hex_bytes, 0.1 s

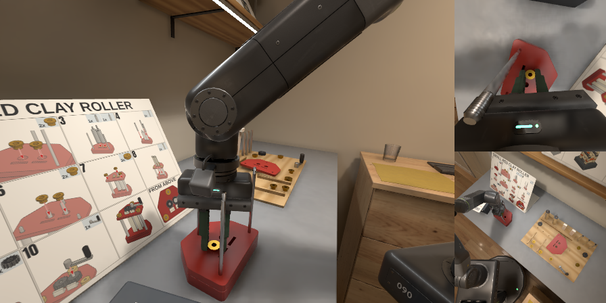R -11 246 296, 0 100 -3, -100 0 5, 19. Base. Camera 291, 1 28 96, 100 -4 0

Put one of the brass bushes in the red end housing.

7FD800805800800800AFB800800800
